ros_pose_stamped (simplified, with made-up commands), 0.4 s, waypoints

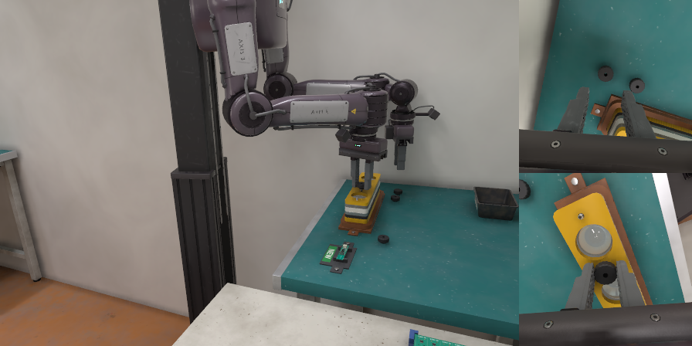R 330 -12 96, 0 0 -100, -86 51 0, 24. L 446 164 97, 0 0 -100, 4 -100 0, 36. Base. Camera 278 -992 446, -21 93 -31, 98 20 -5
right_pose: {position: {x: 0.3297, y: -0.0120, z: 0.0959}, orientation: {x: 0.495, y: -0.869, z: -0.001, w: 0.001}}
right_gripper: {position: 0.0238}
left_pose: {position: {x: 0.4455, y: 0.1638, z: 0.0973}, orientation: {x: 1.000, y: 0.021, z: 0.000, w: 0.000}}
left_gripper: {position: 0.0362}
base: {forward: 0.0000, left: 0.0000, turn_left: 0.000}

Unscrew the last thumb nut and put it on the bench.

right_pose: {position: {x: 0.3362, y: -0.0206, z: 0.1029}, orientation: {x: 0.341, y: -0.940, z: -0.001, w: 0.002}}
right_gripper: {position: 0.0154}
left_pose: {position: {x: 0.4458, y: 0.1639, z: 0.0972}, orientation: {x: 1.000, y: 0.021, z: 0.000, w: 0.000}}
base: {forward: 0.0000, left: 0.0001, turn_left: 0.000}
